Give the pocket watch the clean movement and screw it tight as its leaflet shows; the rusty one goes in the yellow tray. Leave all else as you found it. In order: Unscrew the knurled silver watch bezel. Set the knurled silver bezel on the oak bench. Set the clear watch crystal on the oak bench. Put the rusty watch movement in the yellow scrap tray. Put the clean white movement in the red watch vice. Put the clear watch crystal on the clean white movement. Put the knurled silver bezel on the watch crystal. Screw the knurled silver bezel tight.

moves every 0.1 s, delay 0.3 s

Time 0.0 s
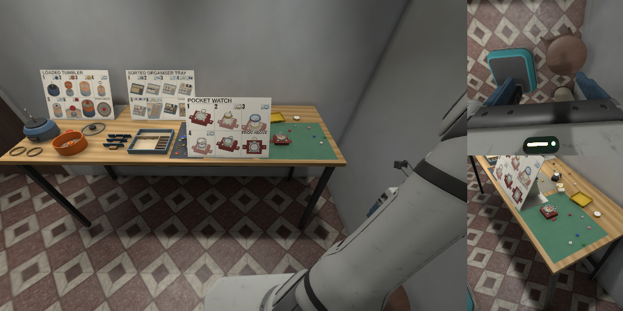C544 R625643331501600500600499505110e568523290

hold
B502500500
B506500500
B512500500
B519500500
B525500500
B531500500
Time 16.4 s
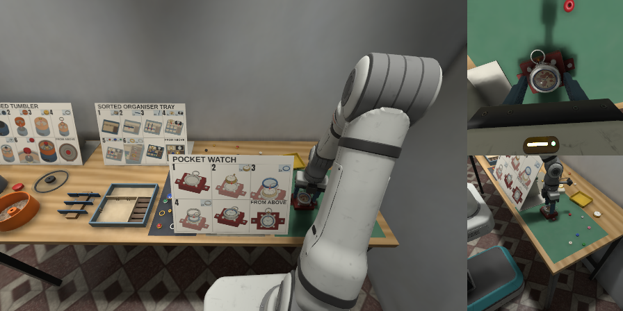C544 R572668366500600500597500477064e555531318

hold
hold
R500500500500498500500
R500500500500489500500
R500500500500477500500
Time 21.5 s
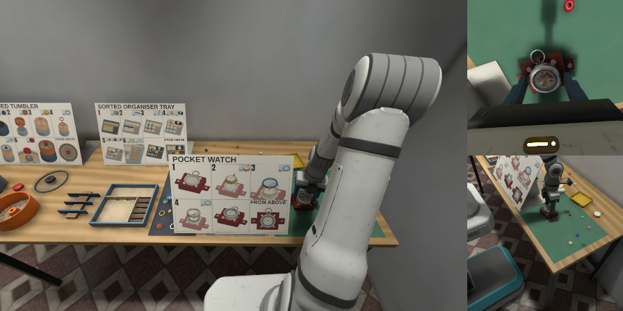C544 R572668366500600500597500477064e555531318

hold
R500500499500498500500
R500500499500489500500
R500500499500477500500
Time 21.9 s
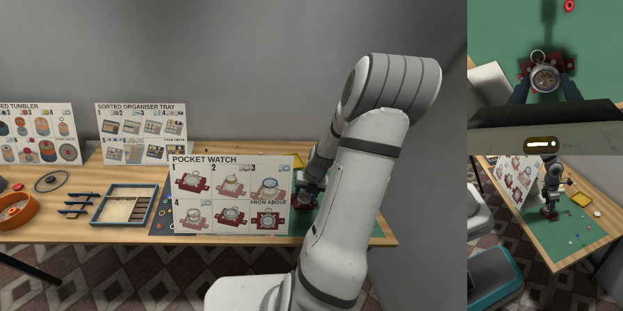C544 R572668366500600500597500477054e555531318

R500500499500464500500
R500500499500455500500
R500500499500451500500
R500500499500450501500
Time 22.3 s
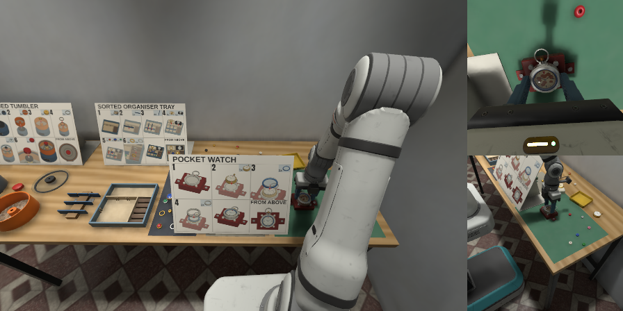C544 R572668366500600500600500507054e555531318

R500500499500449501500
R501500500500449500500
R501500500500450500500
R501500500500450500500
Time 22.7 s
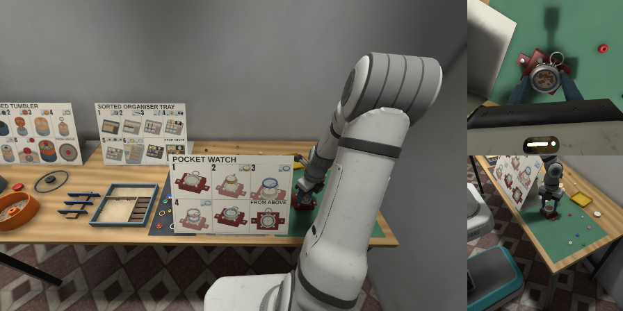C544 R572668366500600500571500570054e555531318

R501500500500450500500
R501500500500449500500
R501500500500449500500
R501500500500451500500
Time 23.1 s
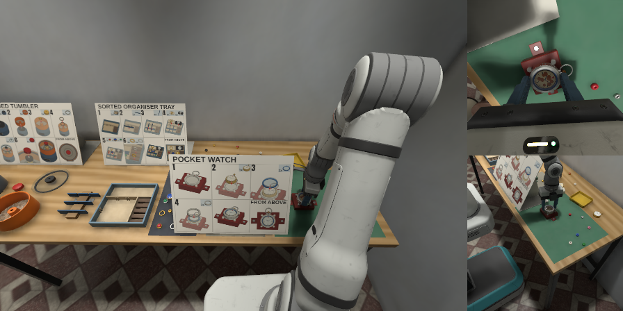C544 R572668366500600500507500600054e555531318

R501500500500459500500
R501500500500469500500
R501500500500483500500
R501500500500494500500
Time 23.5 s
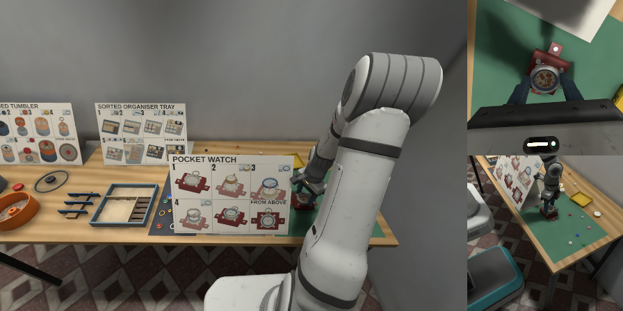C544 R572668365500600500443500582054e555531318

hold
hold
R501500501500500500510
hold
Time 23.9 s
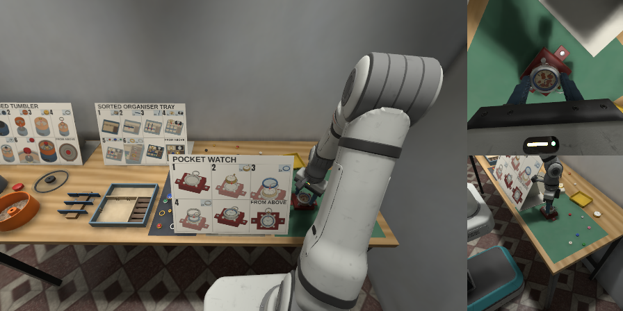C544 R572668365500600500431500572054e555531318

hold
R500501500
R500500500500502500500
R500500500500511500500
R500499500500523500500
R500500499500536499500
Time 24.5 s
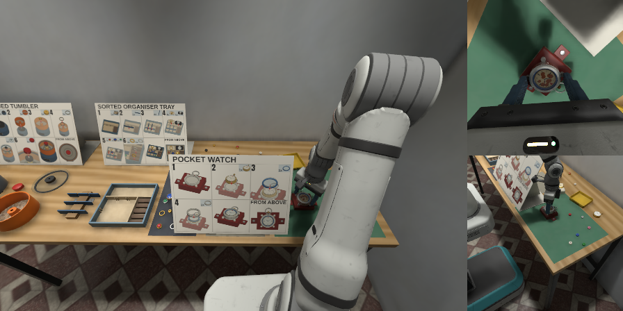C544 R572668366500600500431500572064e555531318

R500500500500545499500
R500500500500549500500
R500500500500550500500
R500500500500550500500
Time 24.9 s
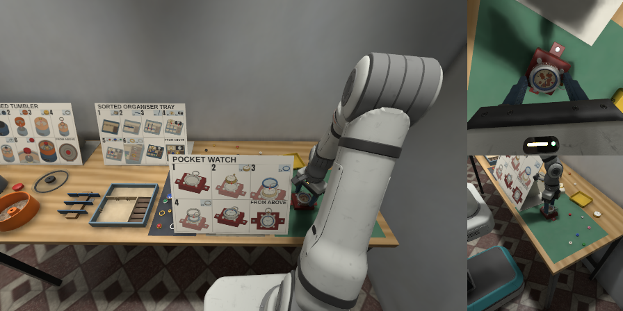C544 R572668366500600500463500593064e555531318

R500500500499550500500
R500499500499551500500
R500499500500551499500
R500500500500550499500
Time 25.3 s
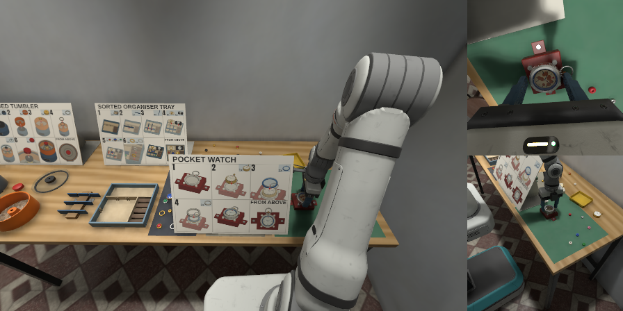C544 R572668366500600500533500594064e555531318

R500500500500550500500
R500500500500550500500
R500500500500549500500
R500500499500541500500
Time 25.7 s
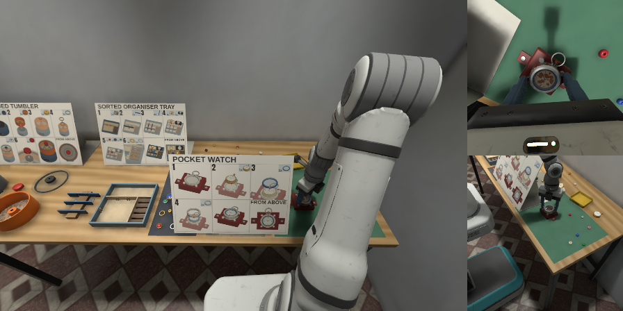C544 R572668366500600500587500549064e555531318

R500500500500531500500
R500499500500517500500
hold
R500500500
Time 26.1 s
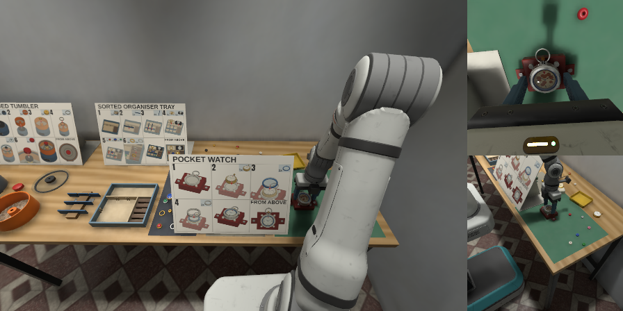C544 R572668365500600500599500487064e555531318

R500500500500500500482
hold
hold
hold
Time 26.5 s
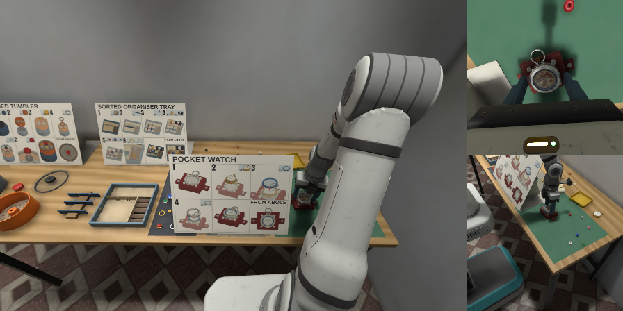C544 R572668366500600500597500477064e555531318

R500500500500498500500
R500500500500489500500
R500500500500477500500
R500500500500464500500
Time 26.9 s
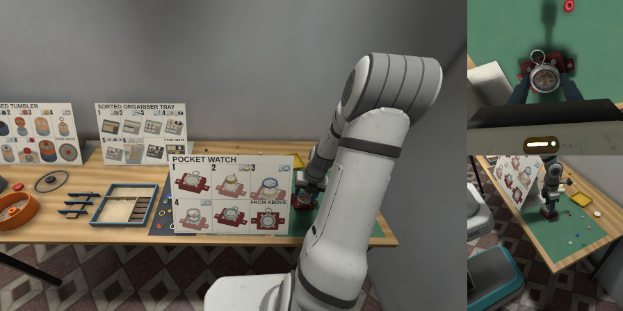C544 R572668366500600500597500477055e555531318

R500500500500455500500
R500500500500451500500
R500500500500450500500
R500500500500450500500
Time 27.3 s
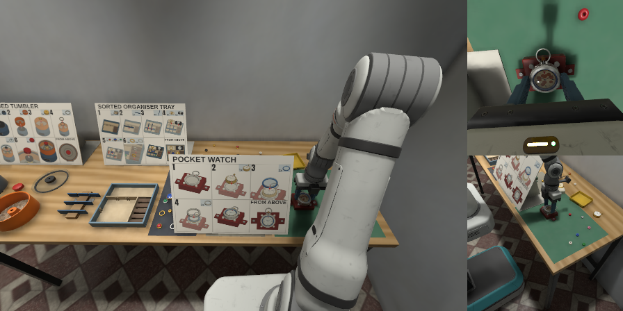C544 R572668366500600500599500516055e555531318

R500500500500450501500
R501500500500450501500
R501500500500450501500
R501500500500450500500
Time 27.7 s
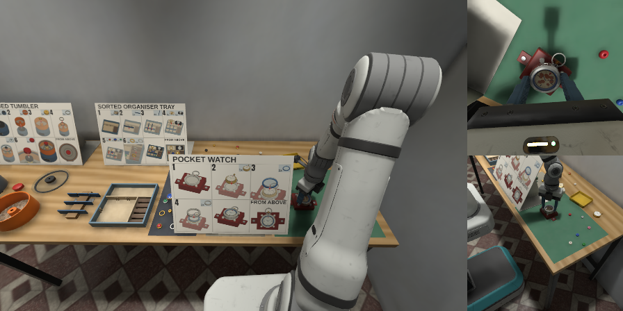C544 R572668366500600500564500577055e555531318

R501500500500450500500
R501500500500450500500
R501500500500451500500
R501500500500459500500
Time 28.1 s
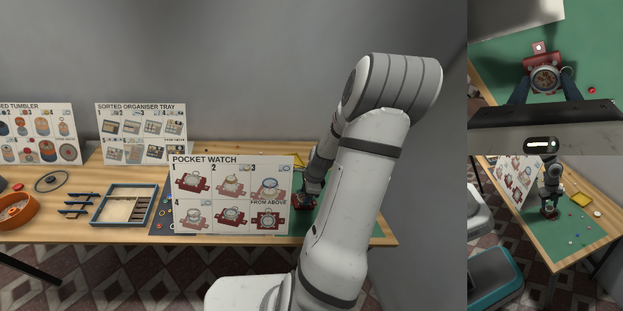C544 R572668366500600500497500600055e555531318

R500500500500469500500
R500499500500483500500
R500498500
R500498500500499500500
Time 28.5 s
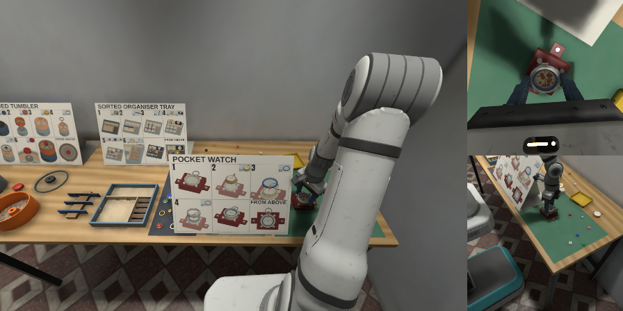C544 R572668366500600500439500579055e555531318

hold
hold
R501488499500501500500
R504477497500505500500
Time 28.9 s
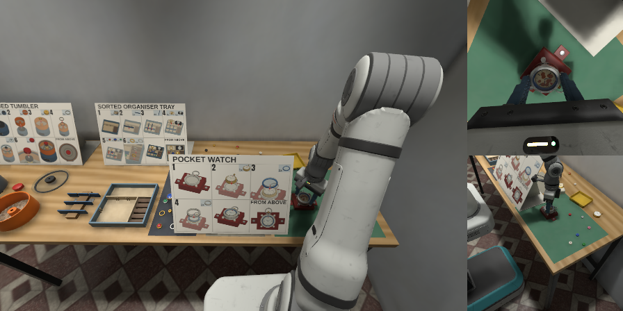C544 R572667366500600500431500572055e555531318

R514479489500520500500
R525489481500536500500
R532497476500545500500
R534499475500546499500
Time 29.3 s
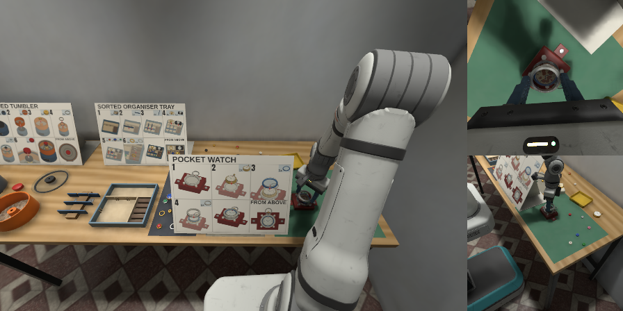C544 R574662365500600500435500576055e554528312

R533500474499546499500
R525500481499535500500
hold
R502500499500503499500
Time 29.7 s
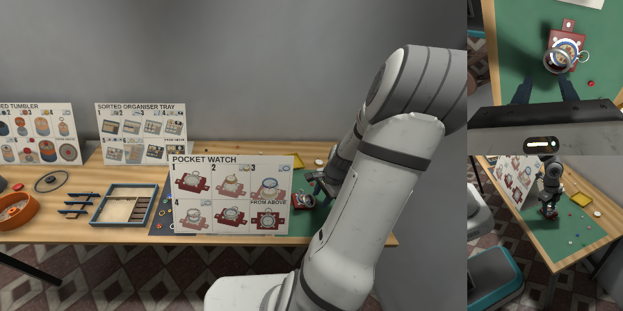C544 R587660355500600501493499600046e560526307

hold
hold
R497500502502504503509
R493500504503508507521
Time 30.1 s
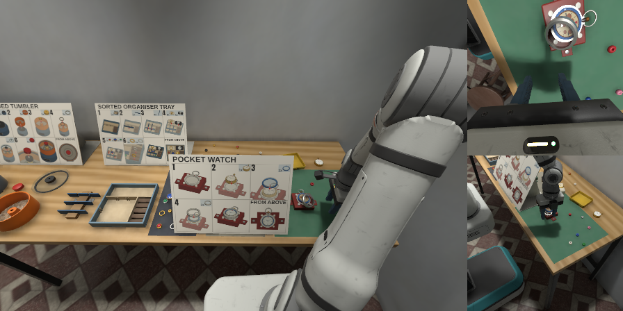C544 R591660351500600500516500599046e561526305

R489501506505512513500
R486501508507516517500
R484500510508519518500
R483499511509520519500
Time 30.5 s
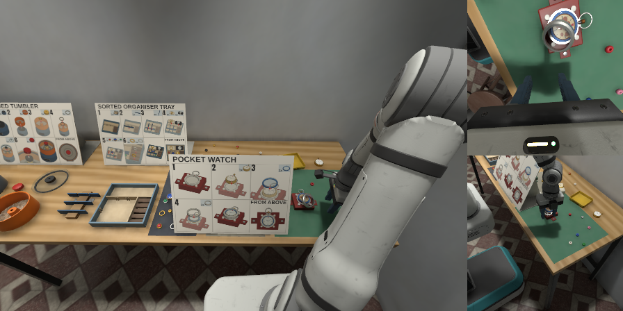C544 R589660352494600503523498597053e563527305

R484499511509519519500
R487499510508517517500
R489501509506513513500
R490505507504509509500
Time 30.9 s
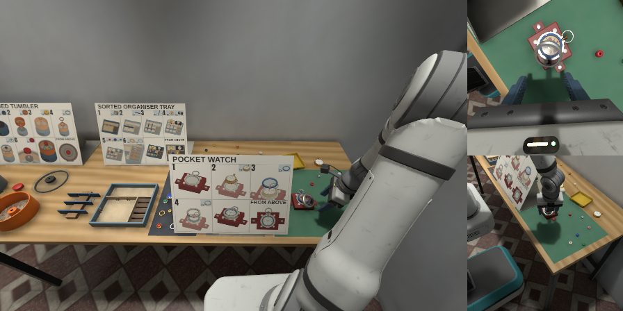C544 R583660356471594520549496587067e568528305

R491510506502505505500
R493512506
R494512505
R495510504
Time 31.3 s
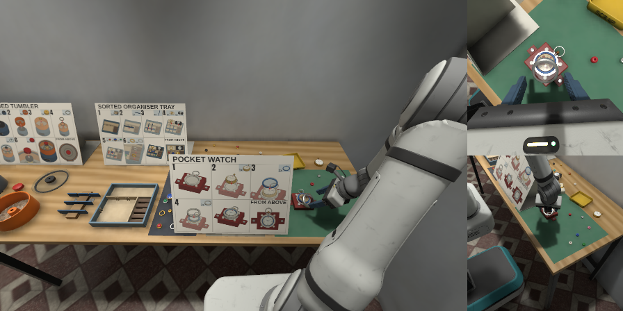C544 R578662360460586533563500577067e572531307

R496507502
R498504501
R499502500
hold
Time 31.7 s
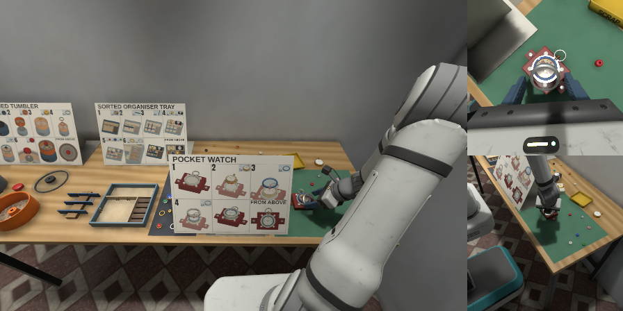C544 R576667362460585533564500577067e573533311

R500500500
hold
R500500500500500500479
R500500500
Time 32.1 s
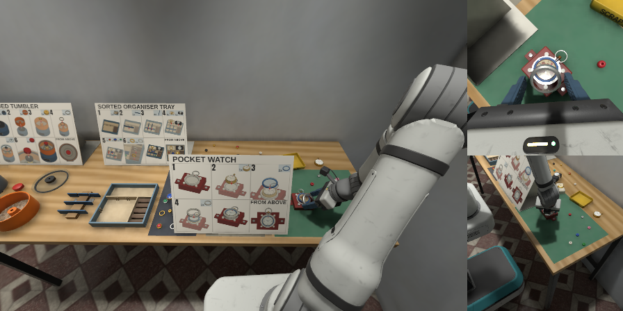C544 R575667362460585533564500577067e573533311

hold
hold
hold
hold
R500499500
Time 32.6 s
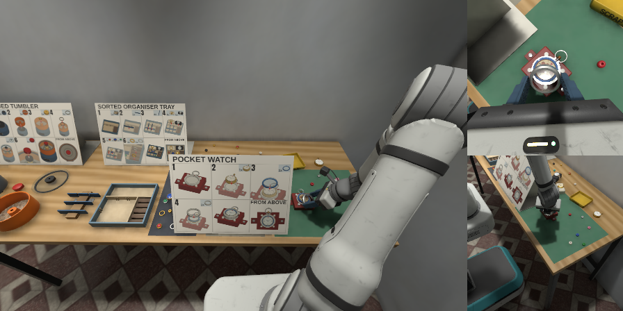C544 R575667362460585533564500577055e573534311

R500497500
R501494499
R502490498499500499500
R504486496498500498500
R508484494495500494500
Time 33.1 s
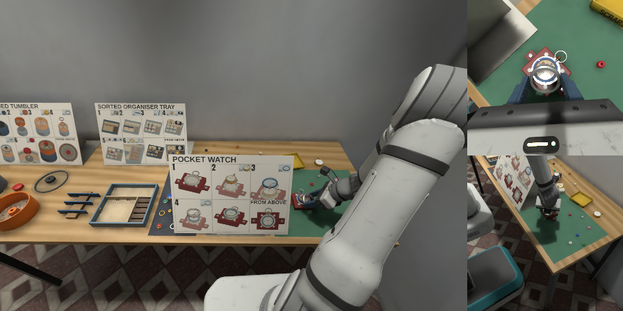C544 R576666362460585533564500577055e573533311

R513485490491500489500
R521491485487499484500
R529498480484499482500
R535506477484500481500
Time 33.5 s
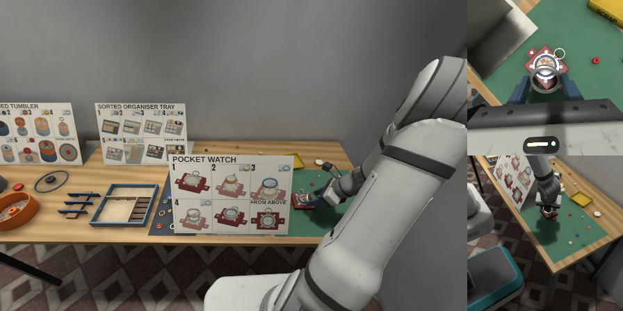C544 R579660359467591527564500577055e567528305

R535513477486500482500
R527520482489500486500
R518526488493500491500
R509527494496500495500
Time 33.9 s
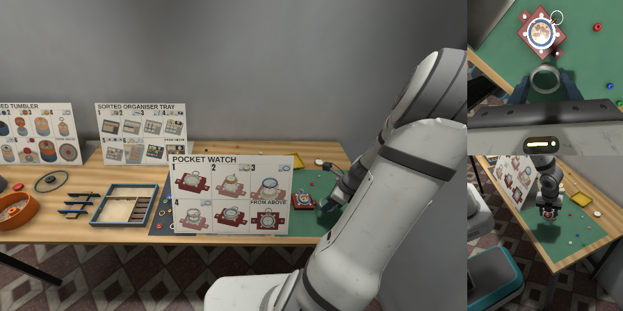C544 R592662351491599507563500577055e565527305

R502524497
R500517499
R500511500
R500506500
